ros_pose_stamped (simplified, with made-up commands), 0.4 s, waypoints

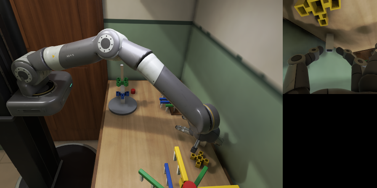R 819 -184 74, 40 43 -81, -73 68 0, 37, tips 0 -31 175, 30 125 157, 0 29 178, -30 123 159. Base. Camera 473 -698 675, 7 81 -58, 100 -6 4
pose: {position: {x: 0.8189, y: -0.1841, z: 0.0741}, orientation: {x: -0.378, y: 0.872, z: 0.122, w: 0.285}}
gripper: {position: 0.0367}
thumb: {thumb_x: 0.0000, thumb_y: -0.0311, thumb_z: 0.1755}
index: {index_x: 0.0303, index_y: 0.1246, index_z: 0.1570}
middle: {middle_x: 0.0000, middle_y: 0.0289, middle_z: 0.1779}
ring: {ring_x: -0.0303, ring_y: 0.1226, ring_z: 0.1589}
base: {forward: 0.0000, left: 0.0000, turn_left: 0.000}

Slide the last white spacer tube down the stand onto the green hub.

pose: {position: {x: 0.8183, y: -0.1840, z: 0.0632}, orientation: {x: -0.378, y: 0.872, z: 0.122, w: 0.286}}
gripper: {position: 0.0370}
thumb: {thumb_x: 0.0000, thumb_y: -0.0314, thumb_z: 0.1755}
index: {index_x: 0.0303, index_y: 0.1254, index_z: 0.1567}
middle: {middle_x: 0.0000, middle_y: 0.0291, middle_z: 0.1780}
ring: {ring_x: -0.0303, ring_y: 0.1250, ring_z: 0.1566}
